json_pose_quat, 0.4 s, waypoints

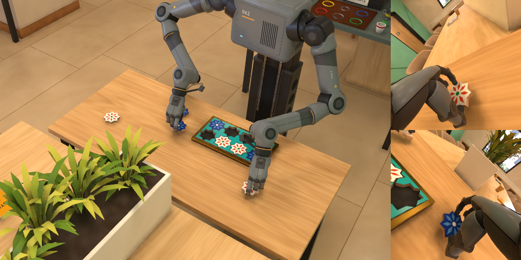R 444 -174 36, 0 -1 -100, 96 29 0, 32, tips 17 13 111, 27 80 113, 6 44 68, -13 41 61. L 547 274 38, 1 1 -100, -91 -42 -1, 33, tips 17 -13 114, 27 -80 115, 6 -44 68, -13 -41 61. Base. Camera 1611 748 1364, -60 -43 -67, -60 80 3
{"right": {"position": [0.444, -0.174, 0.036], "rotation": [0.004, 0.597, 0.803, -0.002], "gripper": 0.032, "thumb": [0.017, 0.013, 0.111], "index": [0.027, 0.080, 0.113], "middle": [0.006, 0.044, 0.068], "ring": [-0.013, 0.041, 0.061]}, "left": {"position": [0.547, 0.274, 0.038], "rotation": [0.006, -0.842, 0.540, -0.003], "gripper": 0.033, "thumb": [0.017, -0.013, 0.114], "index": [0.027, -0.080, 0.115], "middle": [0.006, -0.044, 0.068], "ring": [-0.013, -0.041, 0.061]}, "base": [0.000, 0.000, 0.000]}

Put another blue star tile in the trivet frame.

{"right": {"position": [0.426, -0.122, 0.055], "rotation": [0.005, 0.595, 0.803, -0.002], "gripper": 0.018, "thumb": [0.018, 0.022, 0.110], "index": [0.026, 0.071, 0.110], "middle": [0.006, 0.044, 0.066], "ring": [-0.013, 0.042, 0.059]}, "left": {"position": [0.471, 0.220, 0.058], "rotation": [0.004, -0.784, 0.621, -0.002], "gripper": 0.017, "thumb": [0.018, -0.019, 0.113], "index": [0.026, -0.073, 0.113], "middle": [0.006, -0.044, 0.067], "ring": [-0.013, -0.042, 0.059]}, "base": [0.000, 0.000, 0.001]}
